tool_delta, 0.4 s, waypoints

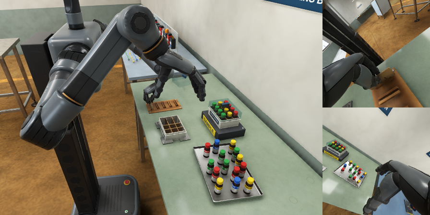R 45 307 534, 0 100 0, 99 0 11, 96, tips 17 -13 122, 29 106 123, 6 107 125, -18 107 121. L -75 740 1187, 0 100 0, 97 0 25, 0, tips 17 -39 123, 24 -55 125, 6 -55 124, -13 -41 65. Base. Camera 797, 0 56 83, 100 1 0

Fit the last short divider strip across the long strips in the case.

R500500500 L480506426500500485500t501487496i500506498m500506498r500500496
